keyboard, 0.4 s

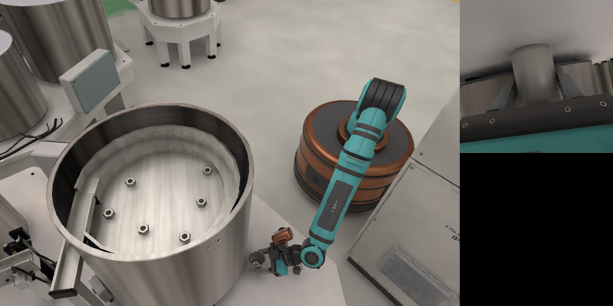R 98 1099 456, -86 50 4, -5 0 -100, 60. Camera 1141, 0 73 68, 100 0 0

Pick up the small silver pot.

> d18 r58 x10
